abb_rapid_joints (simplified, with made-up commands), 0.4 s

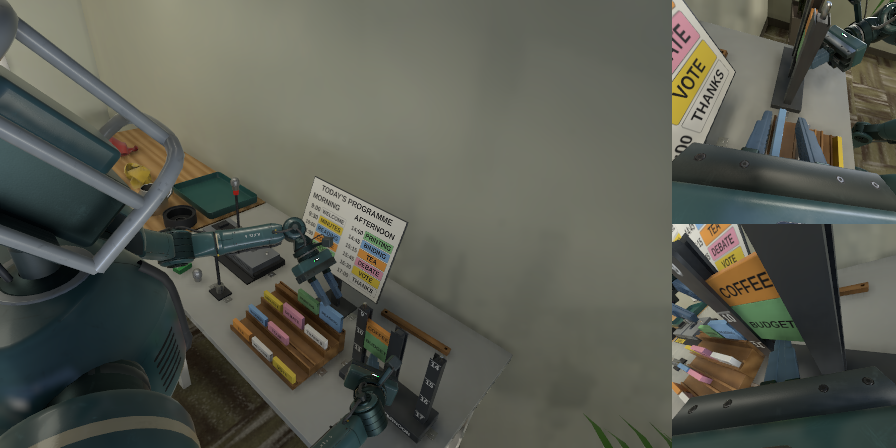R joints 17 -4 -16 72 -124 40 -48, 564 37 109, 58 73 -37, 70 -68 -23, 0. L joints 33 39 -28 76 -90 71 -67, 542 216 172, 22 -72 -66, -96 -29 0, 34. Torso joints 485. Base. Camera 135 -445 897, 44 72 -54, 87 -48 6
T_ROB_R: MoveAbsJ [16.5,-4.5,-16.1,72.4,-124.3,40.1,-48.2], v10, fine, tool0;
T_ROB_R: g_MoveTo 0.0;
T_ROB_L: MoveAbsJ [33.0,38.5,-28.1,76.2,-90.0,71.5,-66.7], v10, fine, tool0;
T_ROB_L: g_MoveTo 33.7;
Set_torso [485.3];
Set_base [0.0,0.0,0.0];

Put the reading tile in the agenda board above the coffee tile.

T_ROB_R: g_MoveTo 0.9;
T_ROB_L: MoveAbsJ [32.7,38.3,-28.1,75.5,-89.8,71.3,-67.3], v20, fine, tool0;
Set_base [-0.1,-0.2,0.0];
